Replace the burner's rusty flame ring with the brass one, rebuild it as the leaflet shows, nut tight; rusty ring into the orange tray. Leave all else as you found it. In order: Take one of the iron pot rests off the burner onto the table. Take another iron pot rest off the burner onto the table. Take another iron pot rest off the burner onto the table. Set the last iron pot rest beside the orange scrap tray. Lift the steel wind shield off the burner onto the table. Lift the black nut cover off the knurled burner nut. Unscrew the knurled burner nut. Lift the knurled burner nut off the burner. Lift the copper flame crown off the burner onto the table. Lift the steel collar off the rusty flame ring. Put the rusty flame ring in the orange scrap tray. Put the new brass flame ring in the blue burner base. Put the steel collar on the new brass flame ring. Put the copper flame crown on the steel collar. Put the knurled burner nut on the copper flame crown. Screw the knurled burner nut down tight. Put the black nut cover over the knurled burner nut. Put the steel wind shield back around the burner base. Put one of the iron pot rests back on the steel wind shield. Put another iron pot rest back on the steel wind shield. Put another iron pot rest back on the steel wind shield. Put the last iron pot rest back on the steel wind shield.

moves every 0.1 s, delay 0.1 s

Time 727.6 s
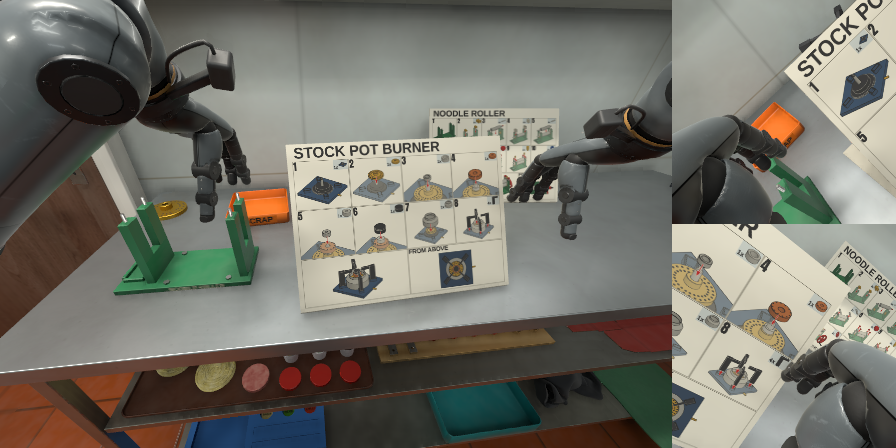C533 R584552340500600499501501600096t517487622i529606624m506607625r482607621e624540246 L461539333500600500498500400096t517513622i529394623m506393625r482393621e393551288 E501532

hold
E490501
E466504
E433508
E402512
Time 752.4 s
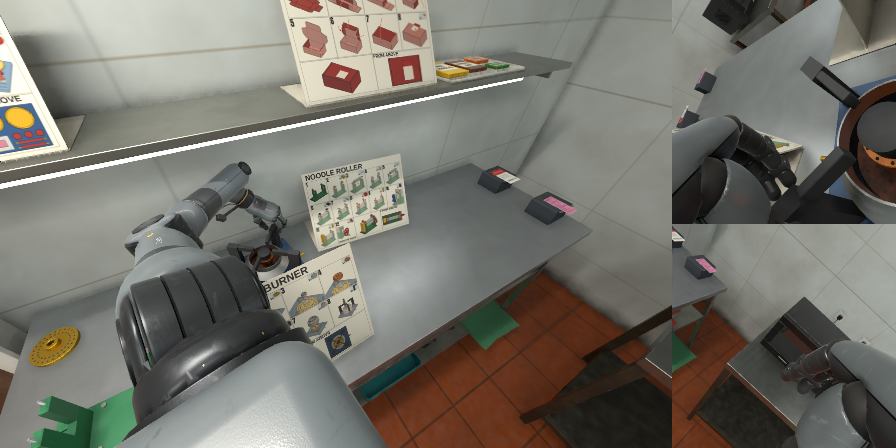C544 R641547226499600500582501558096t517487622i529606623m506607625r482607621e588535138 L445661414503596526401500514027t517476624i525431624m506433625r487459567e428585326 E554543

Lt500496500i500504500m500505500
L500501500t500496500i500504500m500505500
L500500500t500496500i500504500m500499500
Lt500501500i500504500
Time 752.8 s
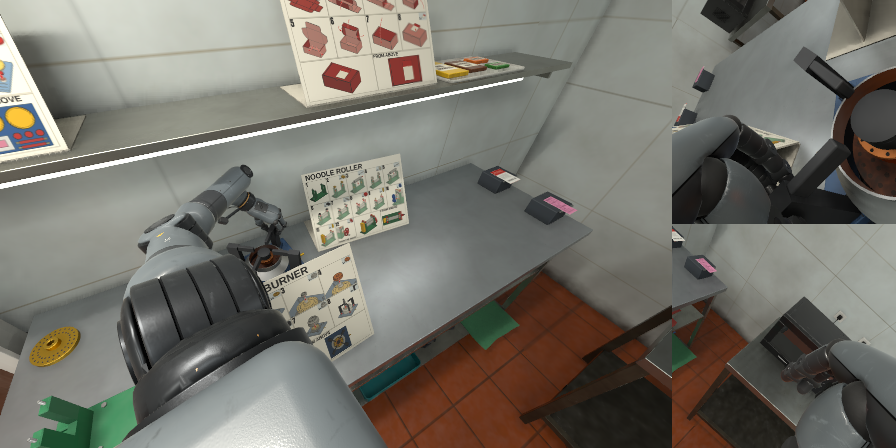C544 R641547226499600500582501558096t517487622i529606623m506607625r482607621e589535138 L446662415503596527401499514018t517472624i525437624m506437625r487459567e430585327 E554543

Li500504500
Lt500493498i500503499m500506498
L500498500t502477493i499508497m500512496r500500497
L500489500t504465486i499514494m500517492
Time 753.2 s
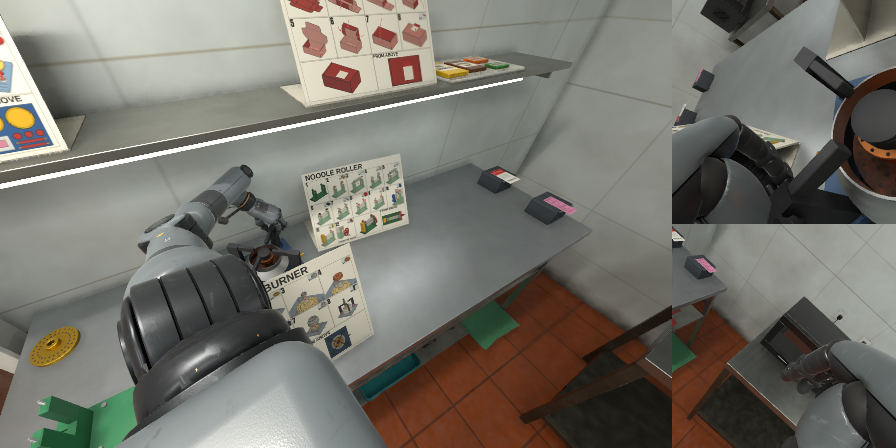C544 R641547226499600500582501558096t517487622i529606623m506607625r482607621e589535138 L446662415503596527401499514017t517471623i525438625m506438624r487459567e429585327 E554543

L500478501t504465484i499516493m500517492
L501467500t504466485i499518493r500500497
L503460498t504467485m500518492r500500497e481480495
L508463497
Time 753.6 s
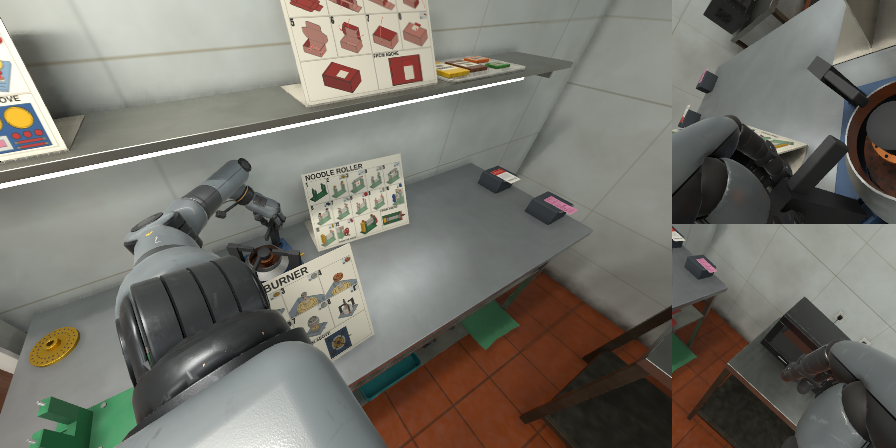C544 R641547226499600500582501558096t517487622i529606623m506607625r482607621e589535138 L446652415503596527401499514014t517468623i525438624m506438624r487459563e423579324 E554543

L515469497r500500497
L527479496
L538487494499499500500
L546493493m500518491r500499497
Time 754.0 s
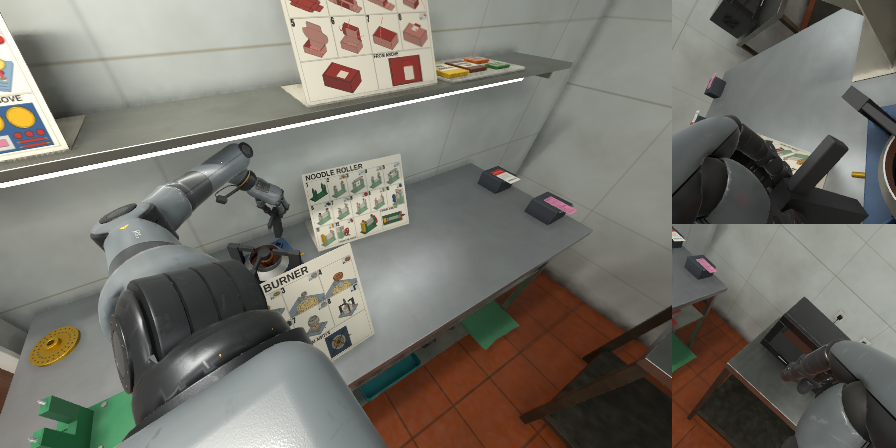C544 R641547226499600500582501558096t517487622i529606623m506607625r482607621e589535138 L455641413503596526401499513014t517468623i525438624m506438625r487459560e419575322 E554543

L551497491500499499500e500497501
L554499490e502496504
L553499490501499500500
L553498491
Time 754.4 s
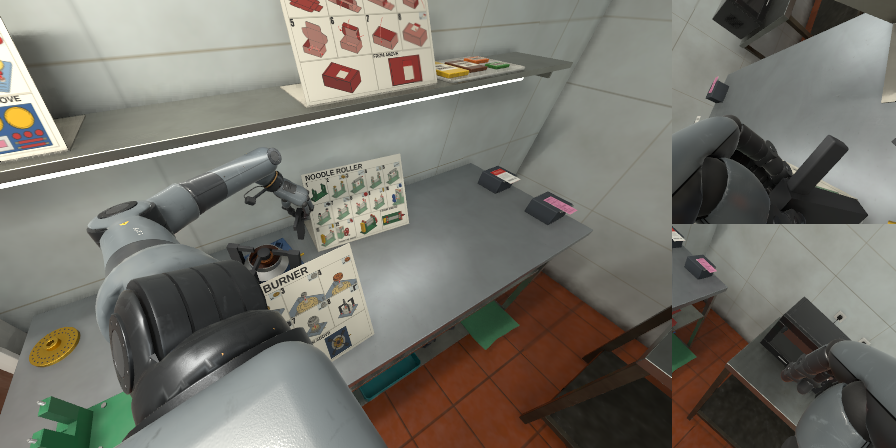C544 R641547226499600500582501558096t517487622i529606623m506607625r482607621e589535138 L477640410502597526401499512014t517468623i525438624m506438625r487458557e420573324 E554543

L553498491500499499500
L553499491
L553499491
L553498491501499500500
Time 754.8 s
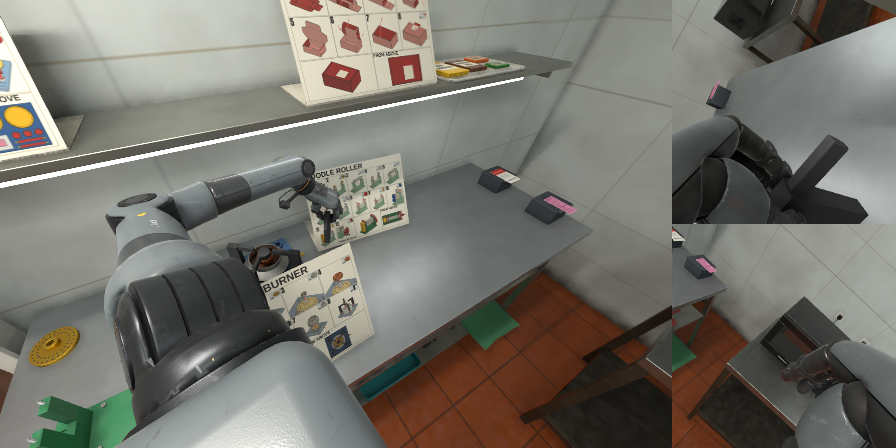C544 R641547226499600500582501558096t517487622i529606623m506607625r482607621e589535138 L500640405502597526401499510014t517468623i525438624m506438625r487458557e426574329 E554543

L552498491
L553498490500499499500
L553498491500499499500
L552499491
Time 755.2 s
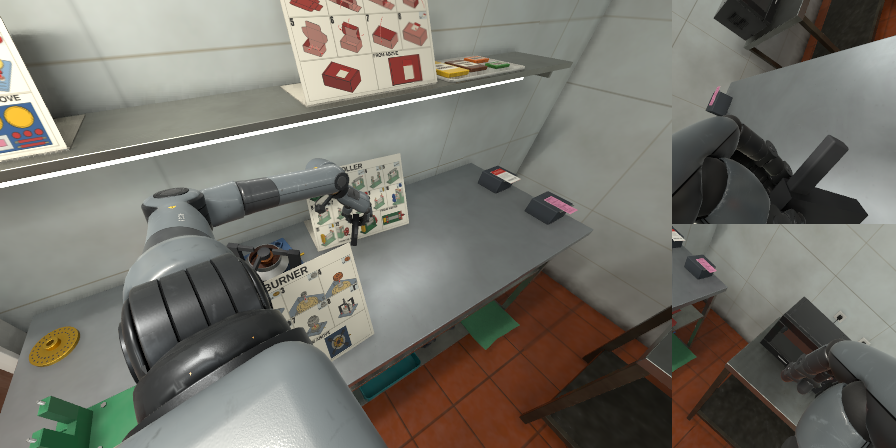C544 R641547226499600500582501558096t517487622i529606623m506607625r482607621e589535138 L524640401502597526400499509014t517468623i525438624m506438625r487458557e436577335 E554543

L552499491501499499500
L553499491
L553498491500499500500
L553498491500499500500
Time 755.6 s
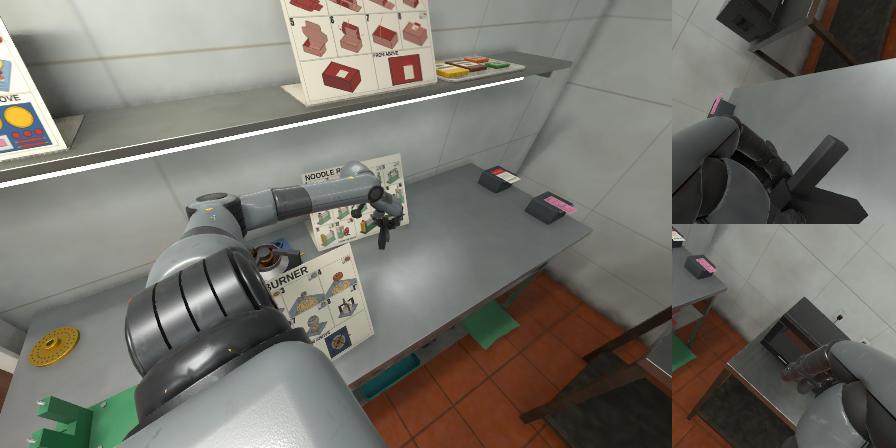C544 R641547226499600500582501558096t517487622i529606623m506607625r482607621e589535138 L550640397501597526400499507014t517468623i525438624m506438625r487458557e451584340 E554543

L553498491501499499500
L553499491501499499500
L550501491500499500500
L542506492500499500500
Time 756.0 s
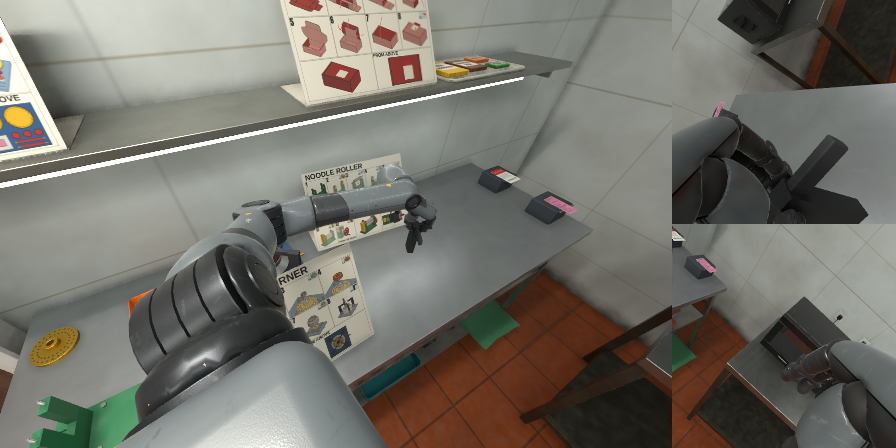C544 R641547226499600500582501558096t517487622i529606623m506607625r482607621e589535138 L573641393501597526400499506014t517468623i525438624m506438625r487458557e471589341 E554543

L532512494
L520519496
L510525498
L503530499
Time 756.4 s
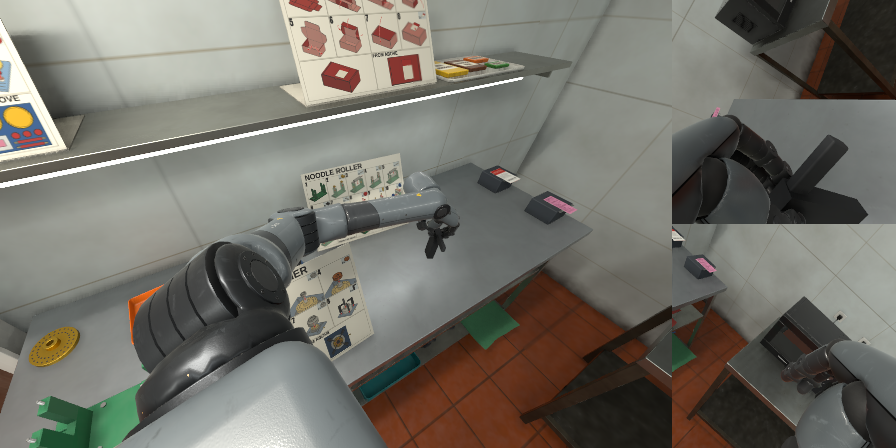C544 R641547226499600500582501558096t517487622i529606623m506607625r482607621e588535138 L583647391501597526400499506014t517468623i525438624m506438625r487458557e481592339 E554543

L500533499
L499532499
L499529499
L499521499
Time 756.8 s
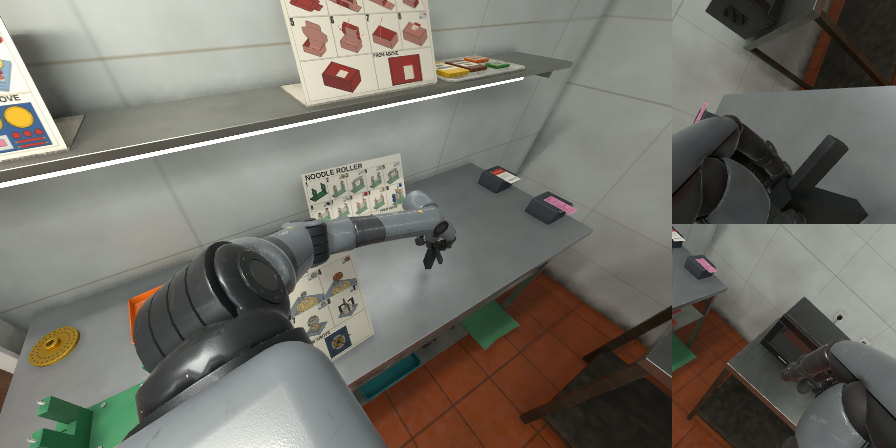C544 R641547226499600500582501558096t517487622i529606623m506607625r482607621e589535138 L584663391501596526400499506014t517468623i525438624m506438625r487458557e486596335 E554543

L499512499
L498507499
hold
L499507500
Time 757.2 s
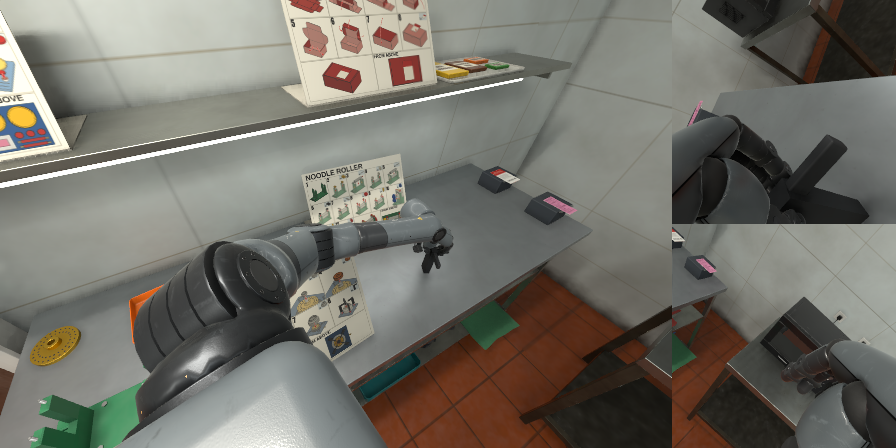C544 R641547226499600500582501558096t517487622i529606623m506607625r482607621e589535139 L585665392501596527400500506014t517468623i525438624m506439625r487458557e488597335 E554543

Lt504468486m500519490r500499499
L498508499t503475491i499514495m500514493
L498506500t501491498i500505499m500505498r500499500
L498503500t500501500i500499500m500499500r500501501
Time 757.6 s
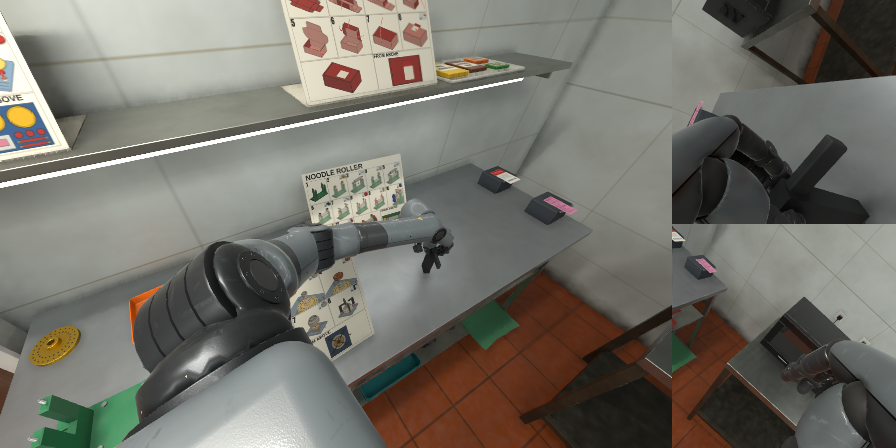C544 R641547226499600500582501558096t517487622i529606623m506607625r482607621e589535139 L585665392502596527400500506014t517469623i525438624m506439624r486457556e488597335 E554543

Li500498500
L499503500t500501500i500498500m500498500
Lt500501500i500497500m500498500
L499498499t500505500i501495500m500494500r500500501
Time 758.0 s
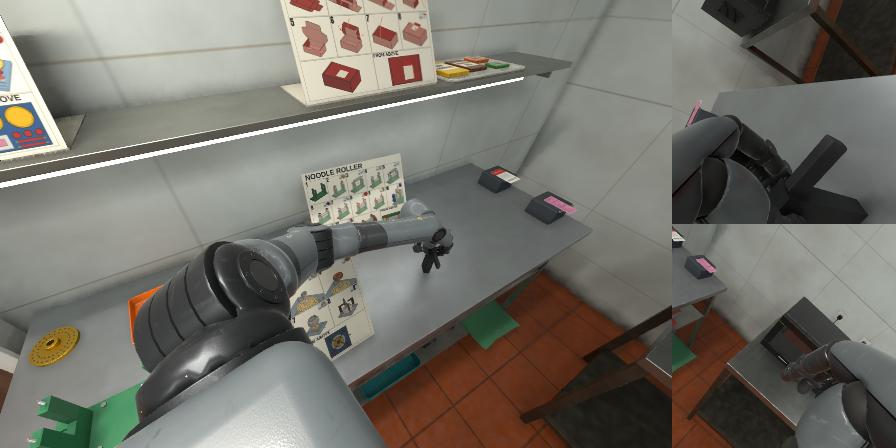C544 R641547226499600500582501558096t517487622i529606623m506607625r482607621e589535138 L584665391501596527400500506019t517471624i525436625m506436625r487458557e487597334 E554543

L499489499t500512500i501489500m500489500r500501505
L499478500t500514500i501487500m500486500r500502506
L499470501t500510500i501491500m500490500r500501506
L495468501500501500500r500500505
